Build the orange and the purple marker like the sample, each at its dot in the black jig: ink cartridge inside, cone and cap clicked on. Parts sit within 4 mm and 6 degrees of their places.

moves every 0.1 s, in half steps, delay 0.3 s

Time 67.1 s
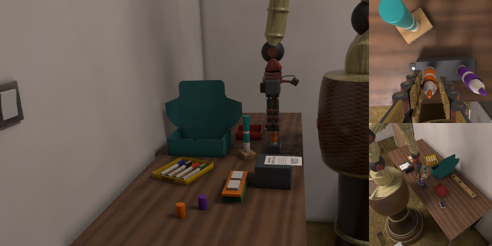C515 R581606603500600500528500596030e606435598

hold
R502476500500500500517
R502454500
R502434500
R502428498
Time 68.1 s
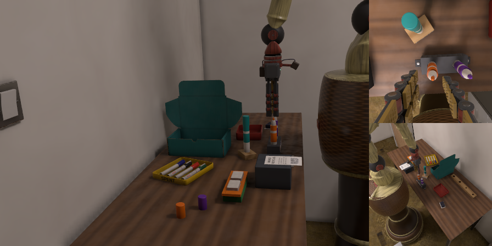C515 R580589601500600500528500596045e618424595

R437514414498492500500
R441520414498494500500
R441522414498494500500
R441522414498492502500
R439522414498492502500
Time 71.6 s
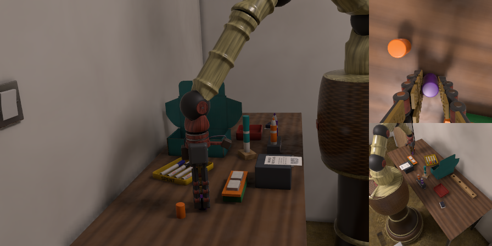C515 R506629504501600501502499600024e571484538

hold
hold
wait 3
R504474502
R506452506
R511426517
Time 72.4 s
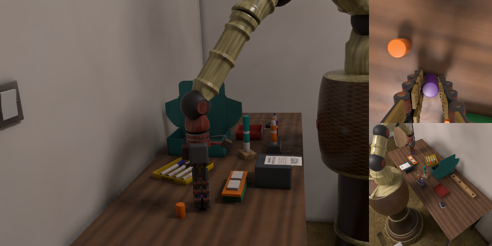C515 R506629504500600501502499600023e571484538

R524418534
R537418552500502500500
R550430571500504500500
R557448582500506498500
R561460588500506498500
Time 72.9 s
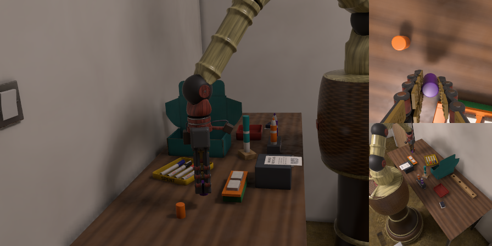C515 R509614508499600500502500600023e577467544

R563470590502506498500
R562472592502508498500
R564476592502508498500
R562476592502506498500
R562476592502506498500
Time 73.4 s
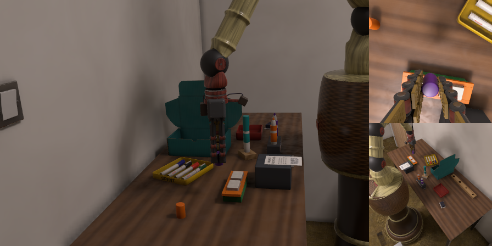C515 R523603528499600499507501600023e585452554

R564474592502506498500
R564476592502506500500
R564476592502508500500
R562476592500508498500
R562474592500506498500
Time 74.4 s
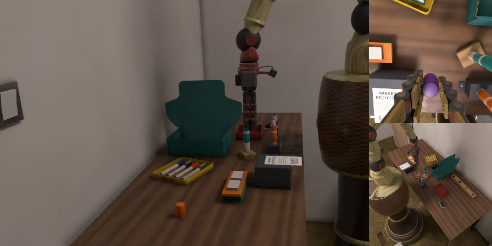C515 R556592576500600499519501598023e606430581

R562476594502506498500
R562478594504506498500
R562482592504506498500
R555488582
R546496567
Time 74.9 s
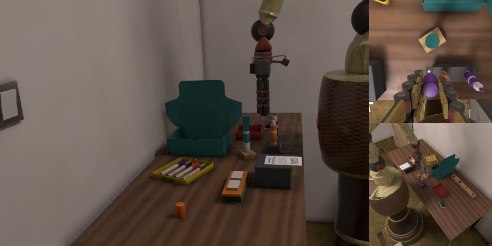C515 R574585602500600499526501597023e621422595

R531506546
R518512527
R507508512
hold
hold
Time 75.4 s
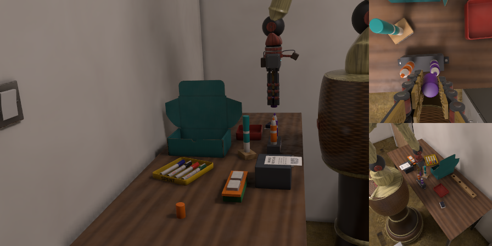C515 R586585619500600500528500596023e626421602

hold
R502516500
R502536500
R504546500
R502544500
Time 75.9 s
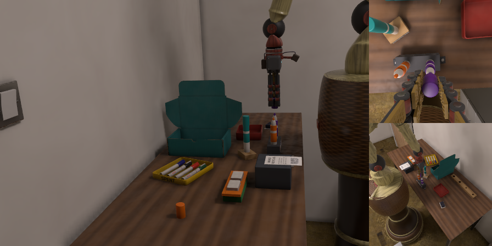C515 R586586620500600501528499596023e624422603

R502536500
R504528500
R504522500
R504520500
hold
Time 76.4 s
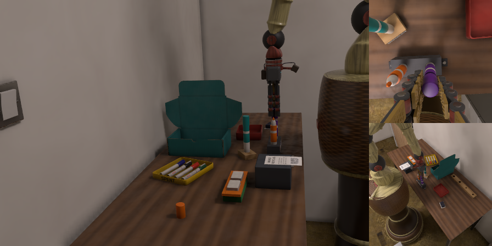C515 R586597620501600500528500596023e616429606

hold
R504508498
R506496498
R506490500
R504484500
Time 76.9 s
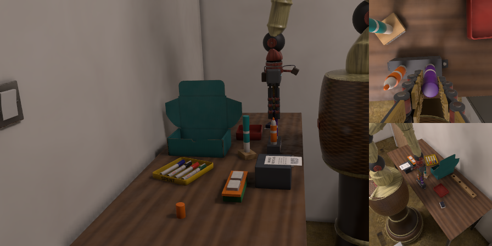C515 R586598620500600500528500596023e615430607

R504486500
hold
R502496500
hold
hold
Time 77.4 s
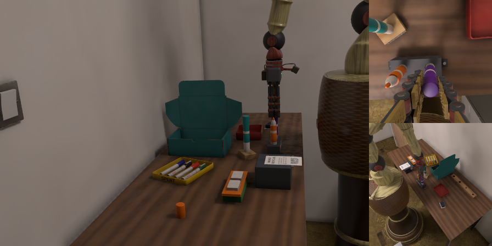C515 R586597620500600500528500596023e617429606

R502502500
R502506500500500500512
hold
hold
hold
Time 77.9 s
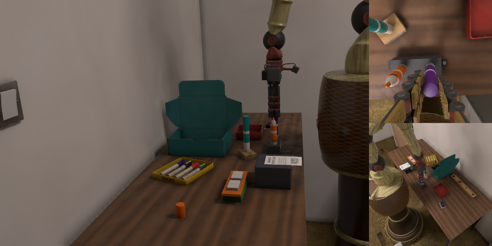C515 R586597620500600500528500596023e616429606

hold
hold
hold
hold
hold
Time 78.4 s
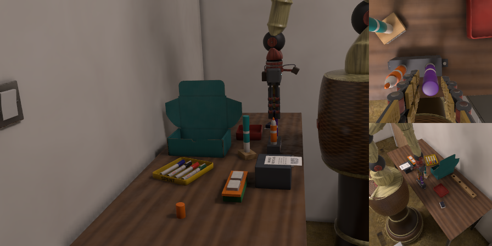C515 R586598620500600500528499596036e616429606

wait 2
R502498498
hold
R504498500
hold
R502494500500500502515
R502476500
R500458500
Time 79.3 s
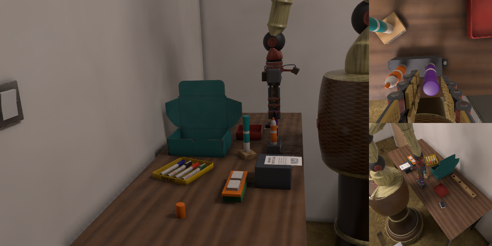C515 R586598619500600500528499596036e616429606

R497450492
R489454481
R472470460
R456486441
R443500422498500498500
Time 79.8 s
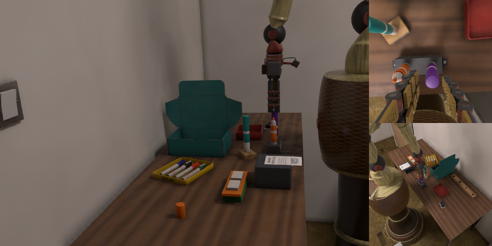C515 R586590618499600501528500596043e621425604

R437508414
R435512410
R435514410
R437514412
R437514412
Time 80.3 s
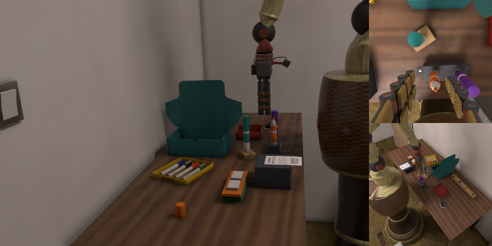C515 R572589601501600501528499596051e617424594

R437514412
R437514412
R435516412
R435514412
R435514414
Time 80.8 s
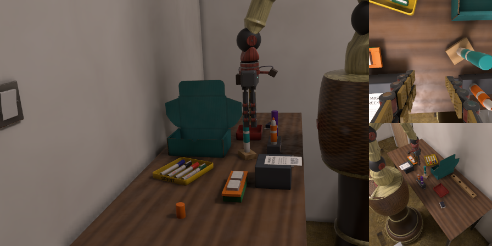C515 R554593577501600501528498596051e604431582

R437514414
R435514412
R437516412
R435514414
R437514414
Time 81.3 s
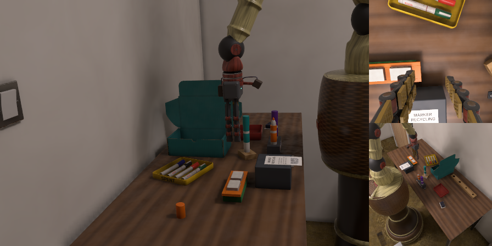C515 R537597554501600501528498596051e593439569

R435512414
R437514414
R437514414
R439514414
R439514414
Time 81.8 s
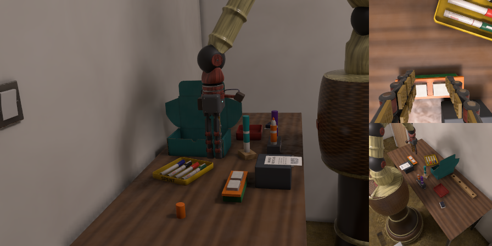C515 R517602528501600501528499596051e582454554

R437516416
R439520418
R441526422
R452534435
R465540452
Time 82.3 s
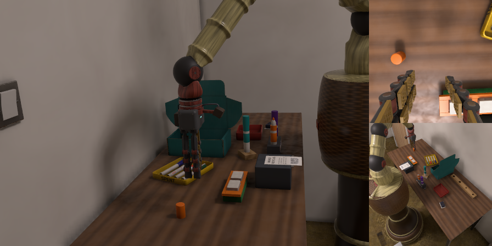C515 R499608505501600501528498596051e573473541

R482534473
R493524490
R500510500
hold
hold
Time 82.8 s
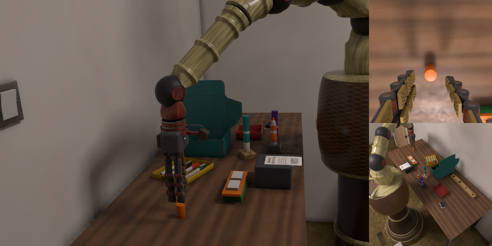C515 R490617493501600501528499596051e568490535

hold
R500518504498500500487
R500540506
R501550508500500500500
R502540504
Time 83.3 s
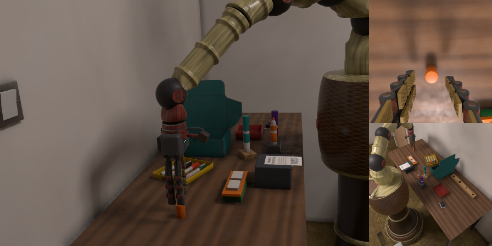C515 R490619493500600500528500596051e568491535

R504522502
R504504500500500502466
hold
R504496502
hold
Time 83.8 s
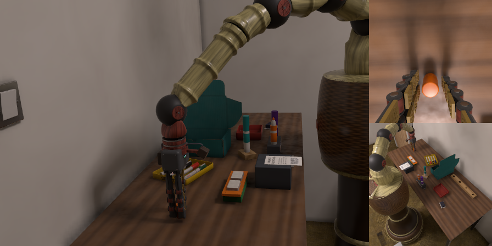C515 R490629494500600500528499596036e567499535

hold
R504478504
R507454508
R519432521
R538426540
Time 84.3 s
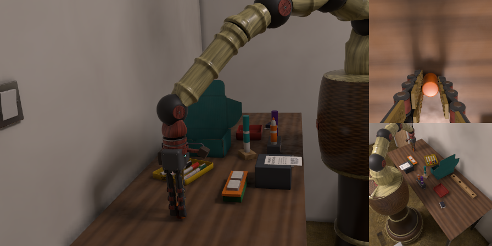C515 R490628494500600501528499596024e567498535

R552432561
R562444574
R567458580
R569464582
R569470584
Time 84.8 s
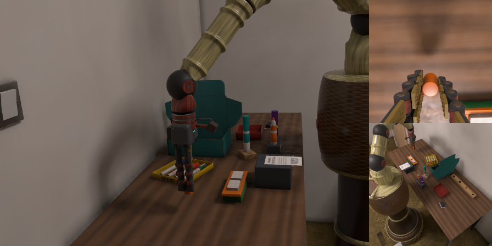C515 R500612505499600500528501596023e573473542

R569472584
R571472585
R571472585
R571472585
R571472585
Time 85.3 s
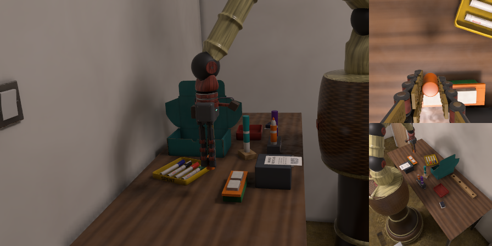C515 R516605525499600500528501596023e580458551

R571472585
R571472585
R571472585
R569472584
R569474584
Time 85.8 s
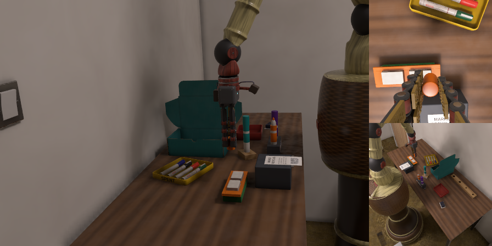C515 R537597549499600499528501596023e593440566

R571474585
R571472585
R569472584
R569472584
R571474587
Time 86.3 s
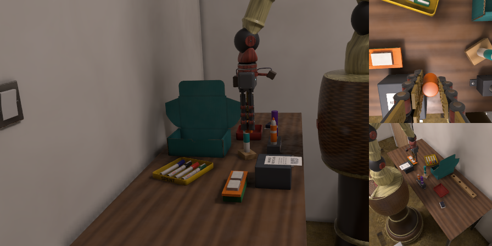C515 R555591571499600499528501596023e606430579

R571476587
R569478582
R560486574
R548494561
R533504542
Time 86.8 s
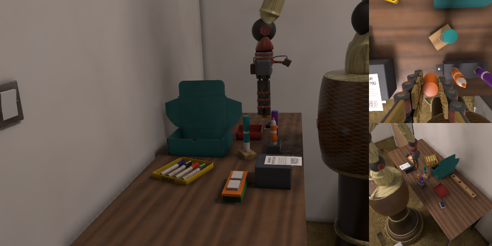C515 R574585593499600499528501596023e621422590

R518510525
R507508512
hold
hold
hold
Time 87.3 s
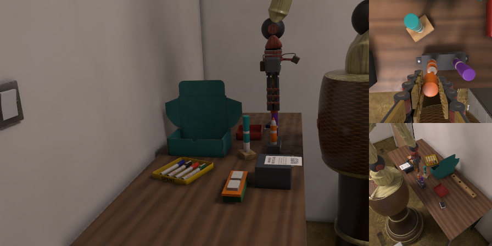C515 R581586603500600500528500596023e623422594

R504516502
R502534504
R502544504
R500542504
R504536502
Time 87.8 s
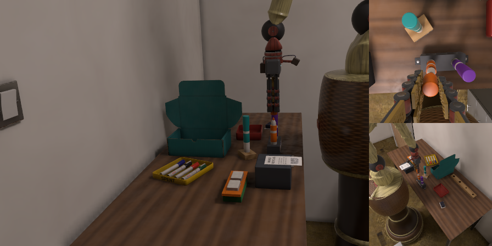C515 R582589603500600500528500596023e622422594

R504526500
R504522500
R504520500
R504522502
R504520500
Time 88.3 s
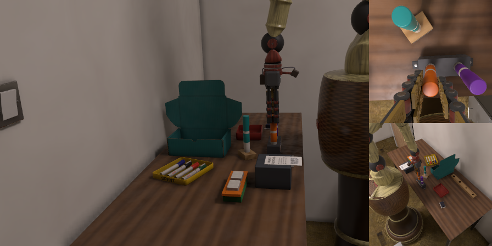C515 R581598603500600500528500596023e613429596

R504510500
R504498500
R506490500
R506486500
R506486500
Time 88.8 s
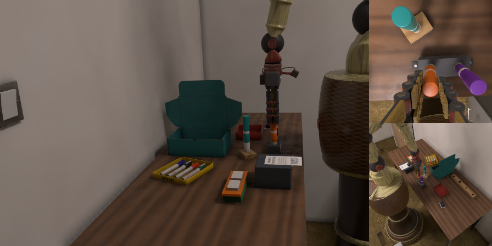C515 R581598603500600500528500596023e613430597

hold
hold
R502498502
hold
hold
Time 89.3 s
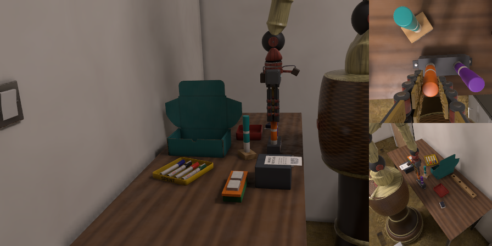C515 R581596603500600500528500596023e614428596

R504502502
R504506500500500500511
R502504500
hold
hold
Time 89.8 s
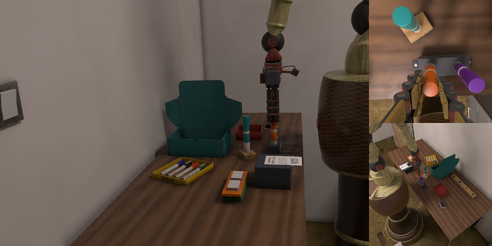C515 R581597603500600500528500596023e613429596

R502496502
hold
hold
hold
R502480502500500500540
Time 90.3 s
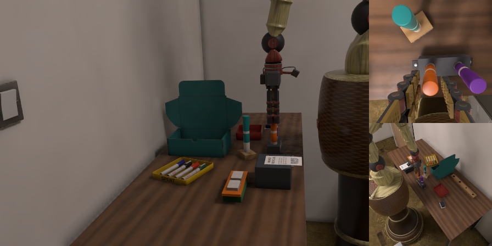C515 R581598603500600500528500596035e613429596

R504458500500500500540
R506436500500500500540
R510426499500500500540
R526424494500500500540
R543430489500500500535
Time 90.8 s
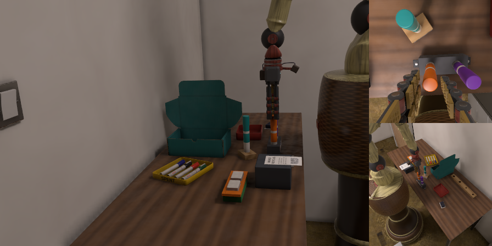C515 R582592603500600500528500596036e617426596

R555450485
R555472485
R545486489
R528492494
R514496499
